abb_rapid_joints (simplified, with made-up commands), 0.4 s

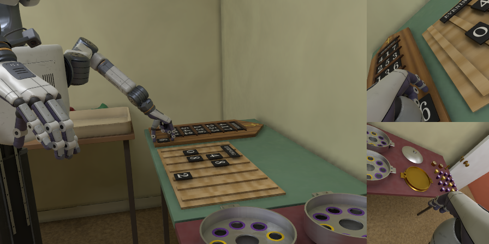R joints 63 66 -30 114 -111 97 -146, 515 -352 323, 0 0 -100, 100 0 0, 96, tips 15 -12 123, 21 106 124, 4 106 125, -13 107 122, -28 104 102. L joints 73 128 -115 126 32 -32 70, 218 565 33, -4 -2 -100, -80 -60 4, 44, tips 15 -6 125, 15 -87 125, 6 -44 67, -10 -41 59, -22 -41 54. Torso joints 681. Base. Camera 959 -743 488, -43 87 -25, 90 43 -5
T_ROB_R: MoveAbsJ [62.9,65.8,-30.4,113.8,-110.8,96.6,-145.8], v10, fine, tool0;
T_ROB_R: g_MoveTo 96.0;
T_ROB_R: Set_thumb [14.9,-12.0,123.1];
T_ROB_R: Set_index [21.1,105.6,124.2];
T_ROB_R: Set_middle [3.9,106.3,125.3];
T_ROB_R: Set_ring [-12.5,106.7,121.6];
T_ROB_R: Set_little [-28.1,104.4,102.2];
T_ROB_L: MoveAbsJ [73.5,128.2,-115.5,126.1,32.3,-31.7,69.8], v10, fine, tool0;
T_ROB_L: g_MoveTo 44.1;
T_ROB_L: Set_thumb [15.3,-6.4,124.7];
T_ROB_L: Set_index [15.2,-87.5,125.4];
T_ROB_L: Set_middle [6.2,-43.6,66.5];
T_ROB_L: Set_ring [-10.0,-41.1,59.3];
T_ROB_L: Set_little [-22.0,-41.0,53.6];
Set_torso [680.8];
Set_base [0.0,0.0,0.0];

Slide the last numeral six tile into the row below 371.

T_ROB_R: MoveAbsJ [63.1,65.6,-30.5,113.8,-111.0,96.7,-145.7], v10, fine, tool0;
T_ROB_L: MoveAbsJ [65.5,130.0,-111.3,128.8,41.1,-30.9,64.8], v100, fine, tool0;
T_ROB_L: g_MoveTo 45.4;
T_ROB_L: Set_thumb [15.4,-4.6,124.6];
T_ROB_L: Set_index [15.2,-88.8,125.3];
T_ROB_L: Set_middle [6.2,-43.6,73.8];
T_ROB_L: Set_ring [-9.9,-40.2,65.0];
T_ROB_L: Set_little [-21.4,-38.8,57.6];
Set_base [0.0,-0.1,0.0];
